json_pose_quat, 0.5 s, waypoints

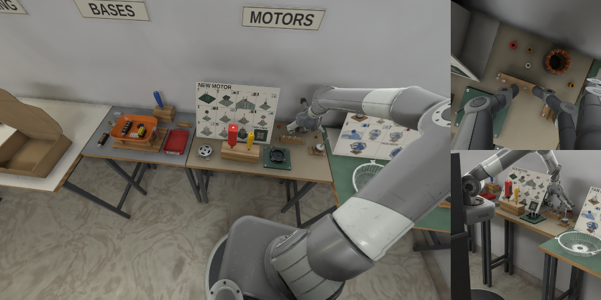R 688 -41 95, 24 9 -97, 41 -91 2, 25, tips 0 -26 176, 30 118 163, 0 23 178, -30 124 158. Base. Camera 9 175 809, 54 14 -83, 26 -97 0
{"arm": {"position": [0.688, -0.041, 0.095], "rotation": [0.017, -0.969, -0.211, -0.126], "gripper": 0.025, "thumb": [0.000, -0.026, 0.176], "index": [0.030, 0.118, 0.163], "middle": [0.000, 0.023, 0.178], "ring": [-0.030, 0.124, 0.158]}, "base": [0.000, 0.000, 0.000]}

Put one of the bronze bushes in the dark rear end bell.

{"arm": {"position": [0.753, -0.174, 0.063], "rotation": [-0.014, -0.945, -0.326, -0.007], "index": [0.030, 0.125, 0.156], "ring": [-0.030, 0.125, 0.156]}}
